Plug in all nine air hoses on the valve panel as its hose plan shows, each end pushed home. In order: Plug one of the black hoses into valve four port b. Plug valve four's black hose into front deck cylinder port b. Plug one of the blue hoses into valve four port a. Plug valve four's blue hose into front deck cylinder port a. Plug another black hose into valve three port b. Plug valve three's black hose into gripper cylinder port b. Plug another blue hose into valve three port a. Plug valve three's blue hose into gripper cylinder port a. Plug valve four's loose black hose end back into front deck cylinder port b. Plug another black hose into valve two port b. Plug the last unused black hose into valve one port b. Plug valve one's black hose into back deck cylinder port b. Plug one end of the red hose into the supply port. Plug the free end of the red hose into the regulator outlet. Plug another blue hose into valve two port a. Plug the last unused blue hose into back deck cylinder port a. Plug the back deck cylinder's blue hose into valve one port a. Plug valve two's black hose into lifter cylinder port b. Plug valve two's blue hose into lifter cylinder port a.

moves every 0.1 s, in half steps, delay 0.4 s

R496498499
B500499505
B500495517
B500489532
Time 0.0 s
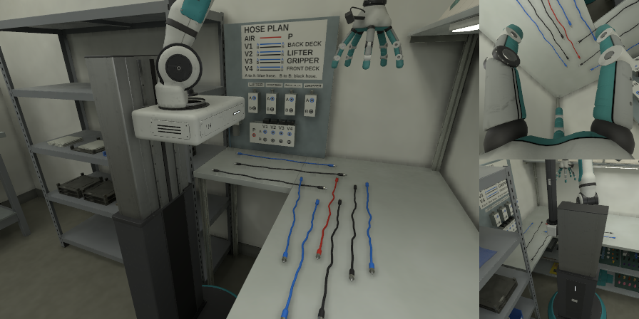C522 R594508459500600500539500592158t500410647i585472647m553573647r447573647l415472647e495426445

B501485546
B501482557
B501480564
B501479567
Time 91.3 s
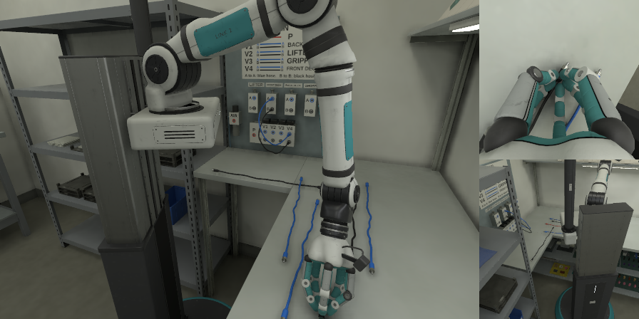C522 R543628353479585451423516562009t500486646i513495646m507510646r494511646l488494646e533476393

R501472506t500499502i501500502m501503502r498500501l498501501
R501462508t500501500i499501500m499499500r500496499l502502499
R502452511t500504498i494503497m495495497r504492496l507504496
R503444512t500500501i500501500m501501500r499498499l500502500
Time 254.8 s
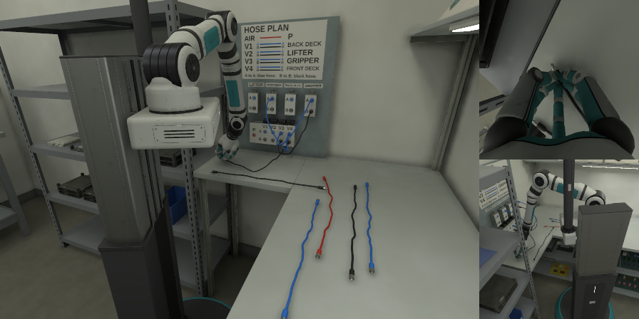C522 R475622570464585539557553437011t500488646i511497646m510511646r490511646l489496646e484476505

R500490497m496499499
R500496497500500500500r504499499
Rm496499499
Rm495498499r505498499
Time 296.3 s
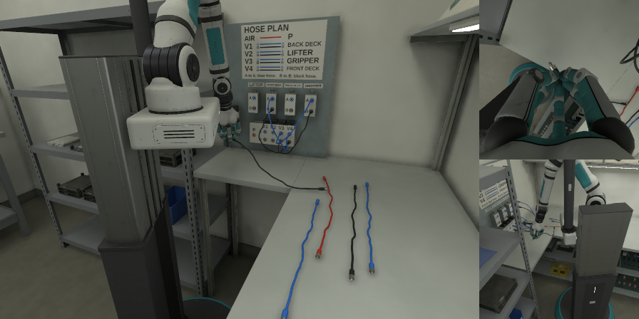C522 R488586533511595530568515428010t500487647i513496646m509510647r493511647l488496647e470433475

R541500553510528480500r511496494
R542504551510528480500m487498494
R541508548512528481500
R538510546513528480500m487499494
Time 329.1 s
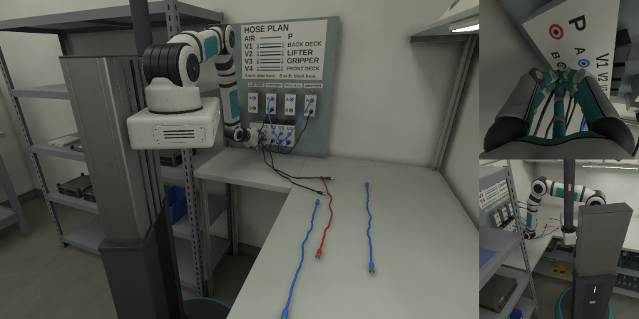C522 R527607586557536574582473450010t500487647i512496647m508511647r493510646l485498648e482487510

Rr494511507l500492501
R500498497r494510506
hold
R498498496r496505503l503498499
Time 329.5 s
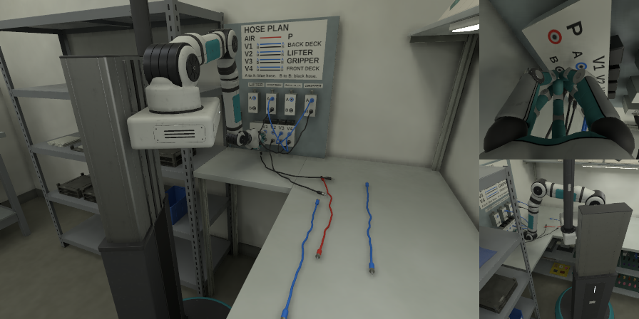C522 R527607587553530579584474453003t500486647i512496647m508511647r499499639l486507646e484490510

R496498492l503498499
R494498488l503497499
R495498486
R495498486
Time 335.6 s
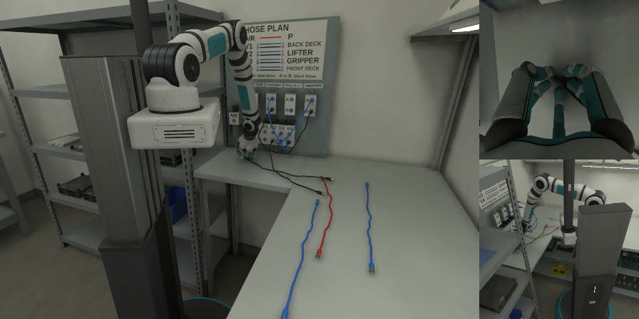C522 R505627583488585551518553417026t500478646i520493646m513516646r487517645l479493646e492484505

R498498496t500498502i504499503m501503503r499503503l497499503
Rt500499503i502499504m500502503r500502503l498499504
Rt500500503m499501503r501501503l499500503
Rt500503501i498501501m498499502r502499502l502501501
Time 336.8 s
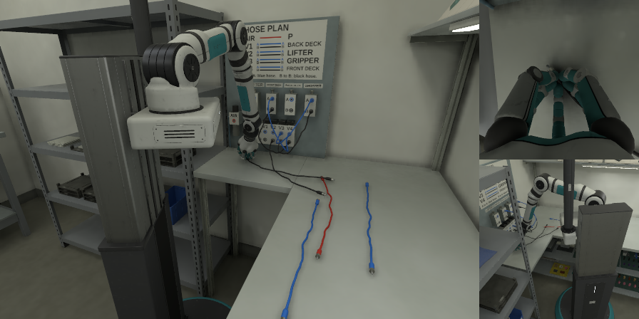C522 R505628582488585551518553417009t500488645i510496645m509509645r491510645l490496645e493484505

R500478493t500499501i502499501m498501500r502500500l498500501
R502468491
R504456488
R504446485r503499499
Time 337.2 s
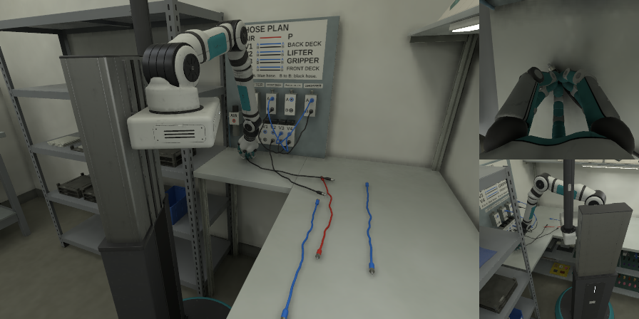C522 R506627581488585551518553417012t500486646i511496646m510511647r490511647l489496646e493483505

R505444486m496499499
R504454488r504499499
R502468491
R499484494m495499499
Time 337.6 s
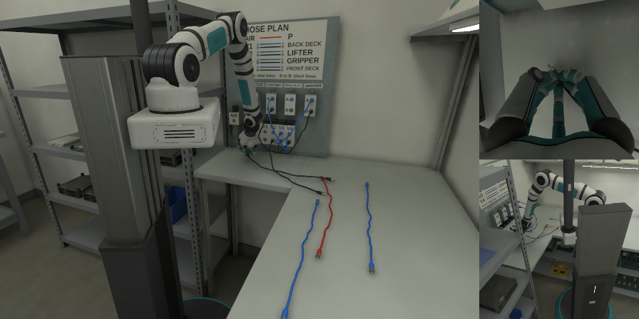C522 R507619580488585552518553417012t500487647i512496646m510511647r490511647l488496646e493478503

Rr505498498
R497498498m495499498
Rm495499498
Rr506498498
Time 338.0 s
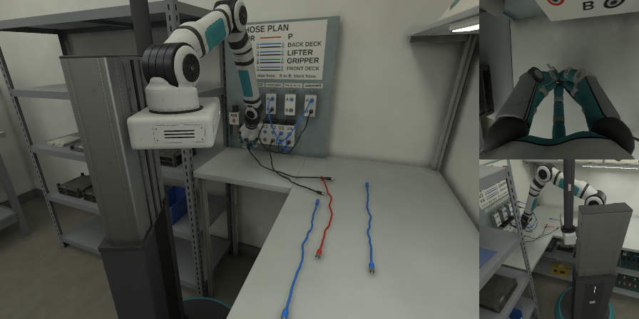C522 R508610578488585552518553417012t500487647i512496646m509511647r491511647l488496646e492469499

hold
Rm494499497
Rr506498497
hold
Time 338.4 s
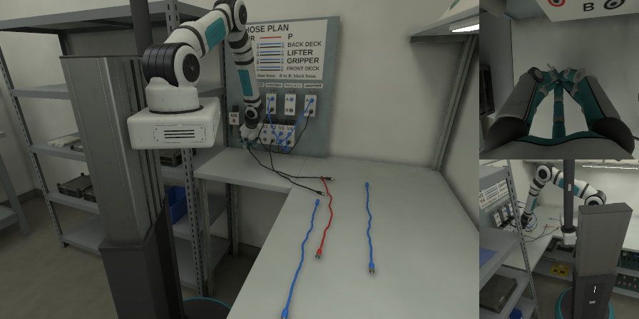C522 R507610578488585552518553417011t500487647i512496646m509511647r491511647l488496646e492469499

hold
Rr506498497
R491496496498500499500m493499497
R474492491495500496500
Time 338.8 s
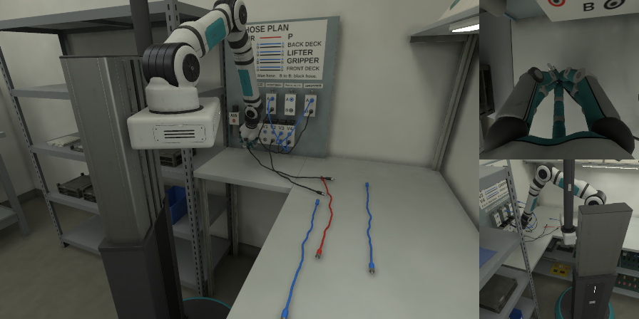C522 R507610578488585552518553417011t500487647i512496646m509511647r492511647l488496646e492469499

R452488487492500491500
R429484482487500488500m492499498r507498497
R420484478485500486500
R434486481490502487500
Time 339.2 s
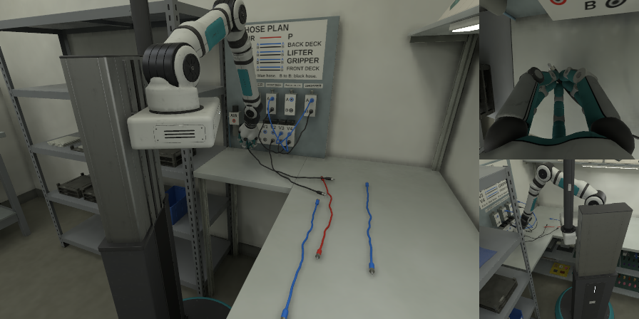C522 R506610578489585551518552417011t500487647i512496646m509510647r492511647l488496646e492468499

R454488485493502490500r507497497
R461490486493500490500
R462492484493500490500m492498497r508497497
R464494485494500491500
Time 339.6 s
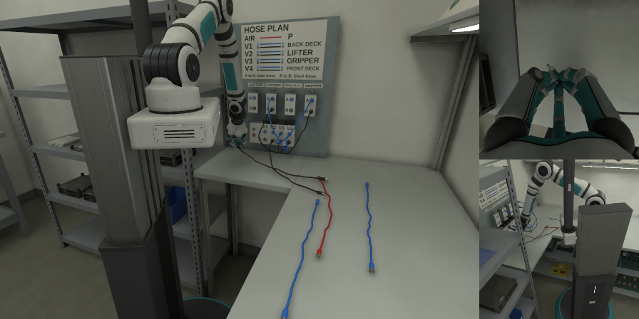C522 R491607573498591542523541412011t500487647i512496646m508511647r491511647l488496646e478460500

R476492489497502490500
R487492490497506490500r508497496
R493496490497506490500m491498496
R496496489497506490500
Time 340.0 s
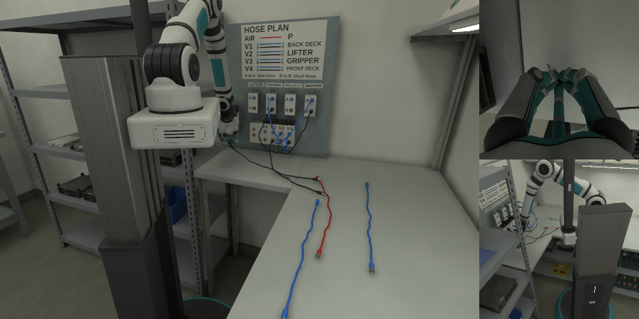C522 R483605571505592538525536410011t500487647i512496646m508510647r492511647l488496646e470457499

R496494492497506490500
R498492493498506489500t500501500r509497496
R518490496499514484500m491499496
R541488498500524477500
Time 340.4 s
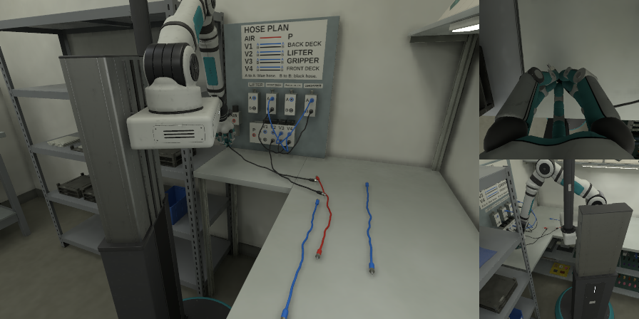C522 R481604570513592536524532409010t500487647i512496646m508510647r492510647l488496646e467456499

R562488504501528476500
R575488506504530478500
R581490508506530479500
R583494512506530479500
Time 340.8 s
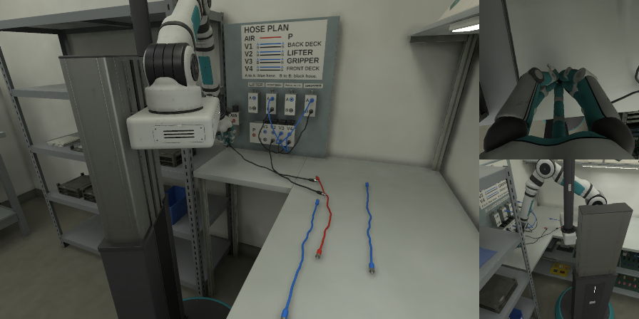C522 R486601570529590533517529406010t500487647i512496646m508510647r492510647l488496646e463456499

R584500518507530480500
R586508522510528480500r509497495
R577520530514522485500
R563532537514516491500m490499495
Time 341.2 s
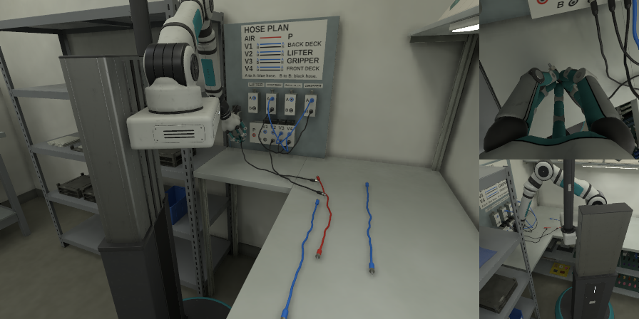C522 R504600572550583526500530405010t500487647i512496646m508510647r492511647l488496646e466461502

R546530532511510496500m490499496
R529522524507504498500r510497496
R517510518
R509504512503500500500
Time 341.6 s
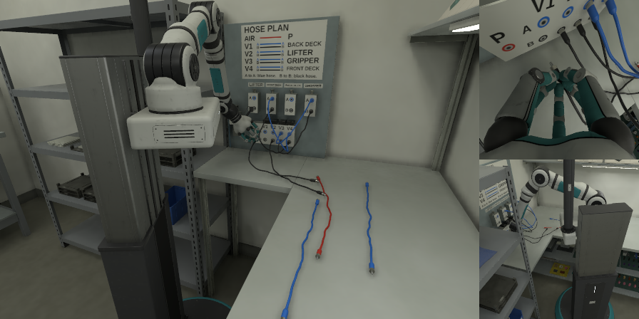C522 R521604580562575523487539409010t500487647i512496646m508510646r492510646l488496646e471473508

R502500507m489499496
R500498503
hold
hold
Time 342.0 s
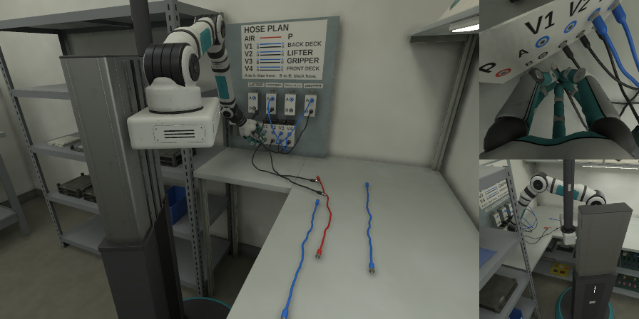C522 R526607584563574524485542411010t500487647i512496646m508510647r492511646l488496646e474479509

R502500504500490500500
R504500511499480502500
R504498508499486502500m488498496
R504498505
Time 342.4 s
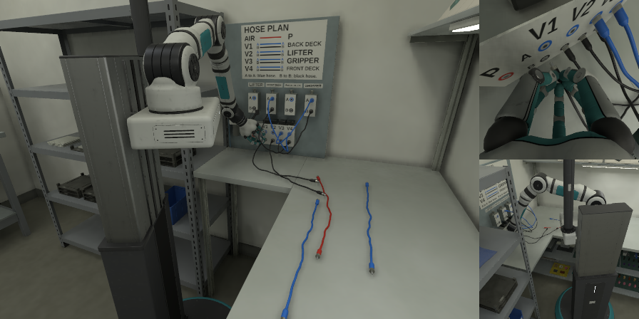C522 R526607585563573525485543411010t500487647i512496646m508511647r492511646l488496646e474479510

R502498504
R502498504
R502498504r511496496
R505498504503498500500
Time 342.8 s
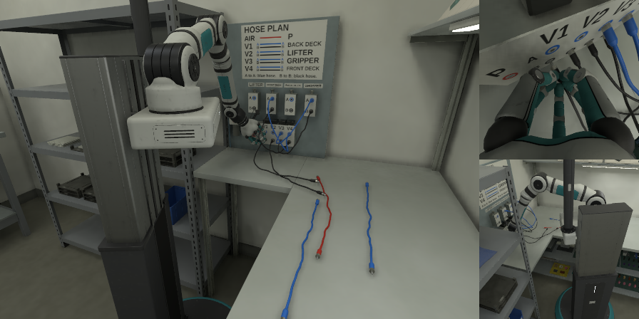C522 R526607587560574530493542409010t500487647i512496646m508510647r492511647l488496646e475479509

R503496502512492494500r511495495
R501496498520488490500m488497494
R498496496526486489500m488496493
R498498496528484489500m488495493r511493494
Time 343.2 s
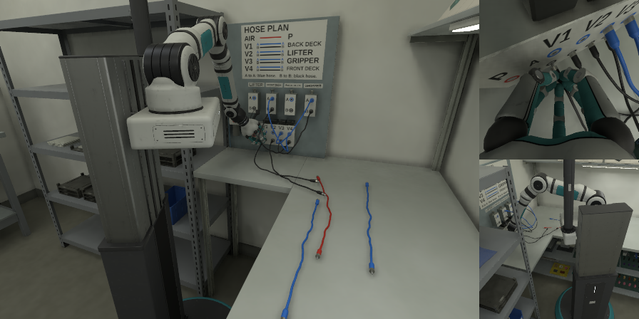C522 R527608588560574530494542410012t500487647i512496646m508512648r492512648l487496646e476479509

R500498497528482489500r511493493
R500498497530482487500r511492493
R498498499530482487500m487495493
R500498500531480488500m487495493
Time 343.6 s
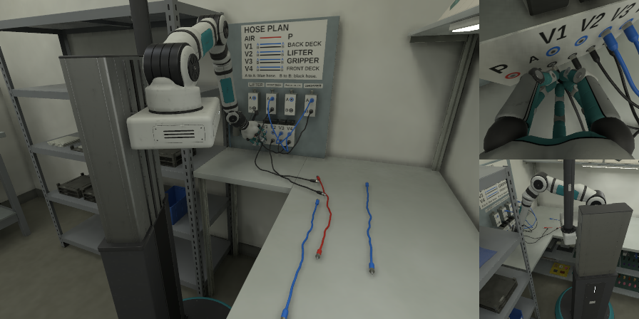C522 R527607588561563548506557418012t500487647i512496646m508512647r492512648l487497646e477479509

R502498501532480487500m487494493
R500498503532482487500r510492493
R499496504526486489500m487494493
hold
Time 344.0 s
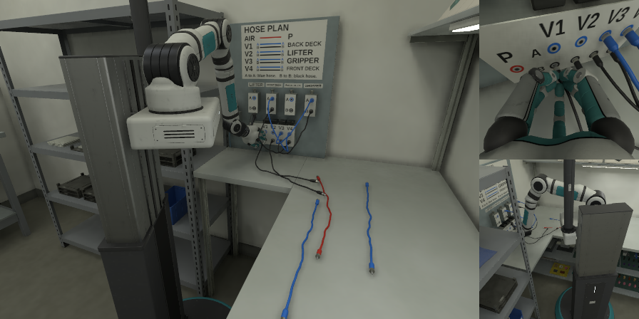C522 R527607587558546567521571433011t500487647i512496646m508512647r492512647l487497646e480484509

R502494507507496498500
hold
hold
R502492507r511494494
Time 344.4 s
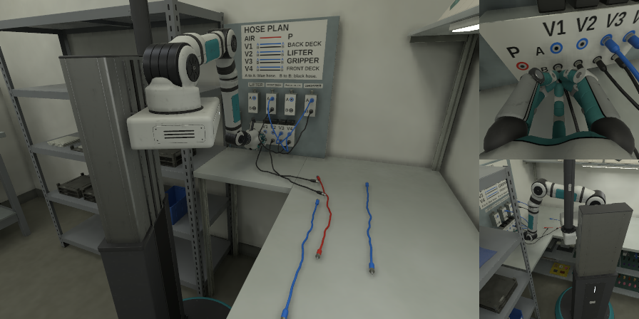C522 R526608587554531578531579447009t500487647i512496646m508510646r492510646l487496646e483490510

hold
R504492511
R508492516r512494494
R508490519
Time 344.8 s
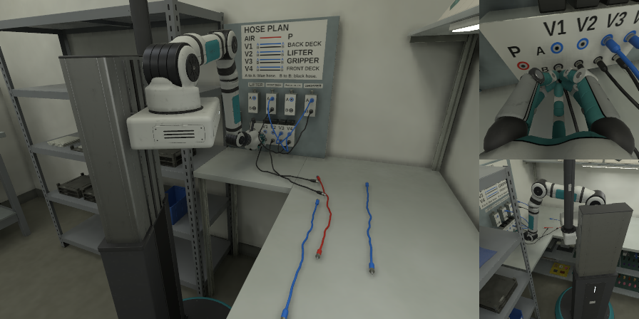C522 R526608587554530579532580448009t500487647i512496646m508510646r492510646l487496646e484491510

R510488523
R511488526
R510486527m487496494
R510486527
R511486526m487496494
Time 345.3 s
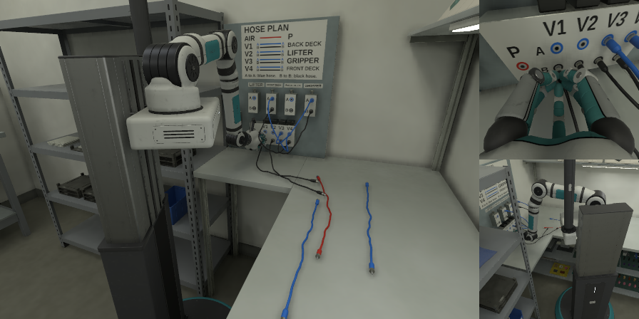C522 R526608587554531579531579448009t500487647i512496646m508510646r492510646l487496646e484491510

Rr512494495
R510488520504498498500
hold
Rr512495495
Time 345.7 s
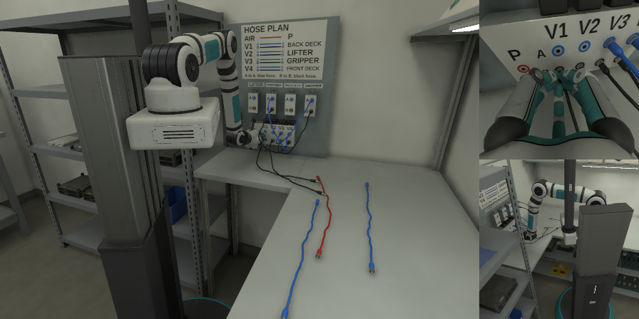C522 R527608588554531578531579447010t500487647i512496646m508510646r492510646l487496646e484491510

R508490519
R505492514
R502494507m486496494
R500498500
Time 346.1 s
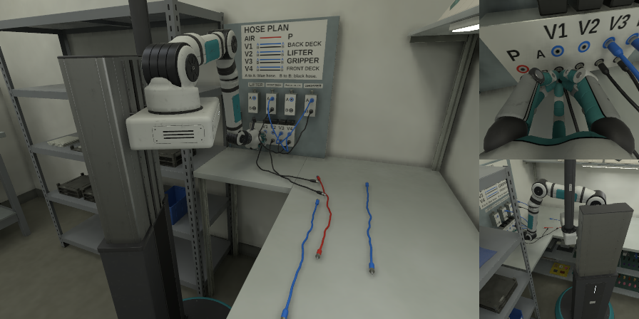C522 R527607588554531578531579447010t500487647i512496646m508510646r492510646l487496646e484491510

R498498496m485496494
R499498494
R499496494m485497494
hold
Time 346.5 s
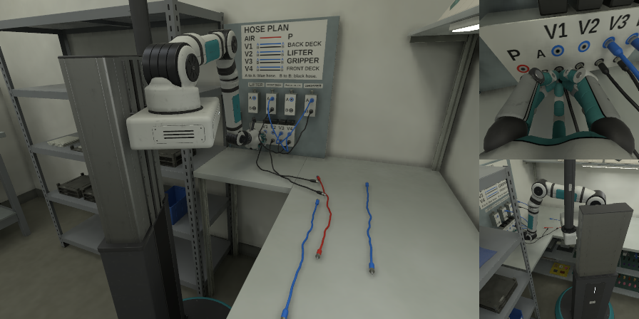C522 R527607588554531579531579448009t500487647i512496646m509510646r493510646l487496646e484491510

R500498497
Rm485498494r512496494
Rr512497494
hold
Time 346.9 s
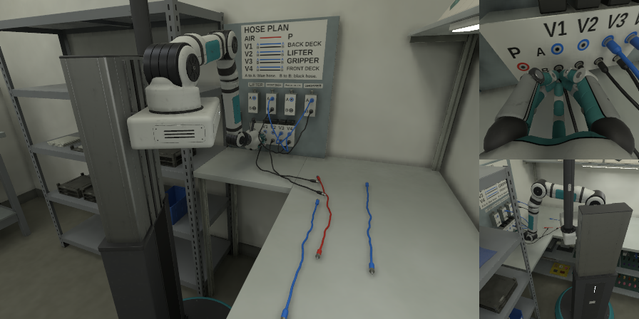C522 R526608587554530579532580449009t500487647i512495646m508509647r492509647l487496646e484491510

Rt500499500i501500500m486499494r512498494
R498496499t500496500i504499500m488502494r509501495l496499500
R499494502t500492500i507498500m491506494r507505495l493498500
R498494503t500490500i510497500m495510494r504509495l490497500
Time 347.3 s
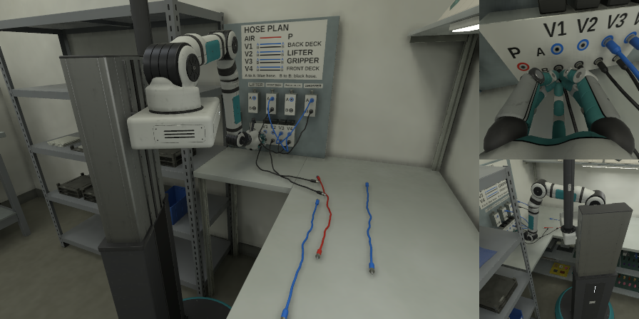C522 R526608587553529579532580449009t500487647i512495646m508509647r492510647l487496646e484491510

R496494502t500489500i511497500m498513495r501512496l489496500
R496494499t500489500i511497501m501515497r498514497l489496501
R497494498m502513498r497512498l492497500
R495494496t500496500m504511500r496510500
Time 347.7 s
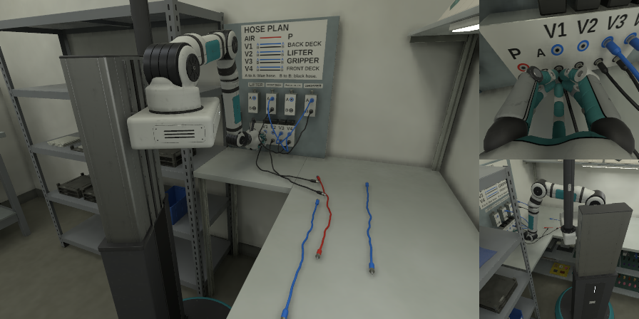C522 R526607588553529579532580449017t500482647i517494646m508513645r491513645l483495646e484491510

R495494496i502499500m505507502r496507502
R496492499m506499504r495500504
R496492499m505495504r496496504
Rm504494503r497495503
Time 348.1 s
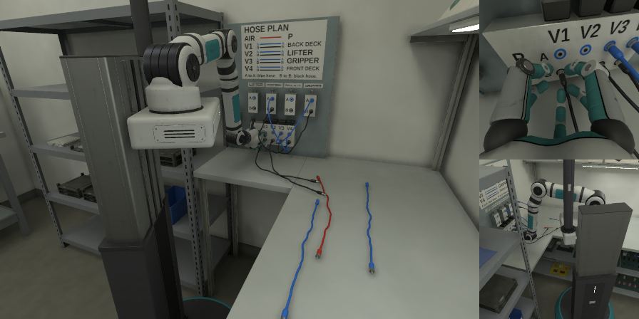C522 R526606589553529579532580449039t500470647i527491647m510525642r489524642l473491647e483490510

Rr499496501
hold
Rm500499500
hold
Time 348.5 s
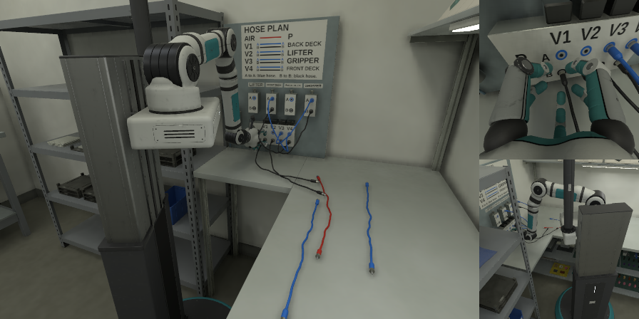C522 R525605589553529579532580449049t500469647i529491647m516529645r483529646l471490646e483489510

hold
R487486488497498500500
R473472475494498501500
R464464458488500499500
R461466441482502497500
R468474429475506494500
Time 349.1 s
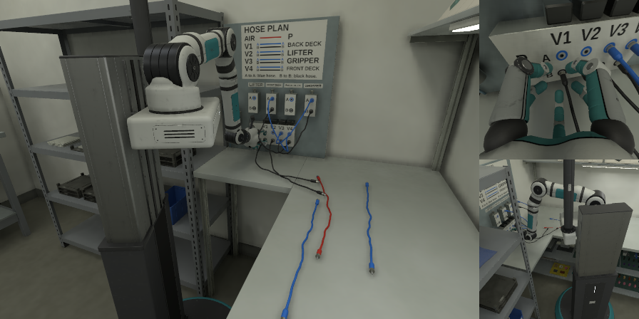C522 R525605588553530579532580449046t500469647i529490647m518525647r482525647l471490646e482487510

R474484424469510492500
R481490421469512492500
R484494421468512493500
R487496420468514493500
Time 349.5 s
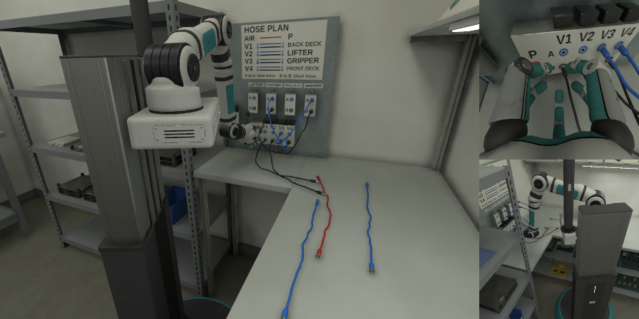C522 R517598578554537575533573440046t500469647i529490647m518525647r482525647l471490646e477474507

R487496420468514493500
R488496419466512495500
R490498420465514497500
R495500419467516498500
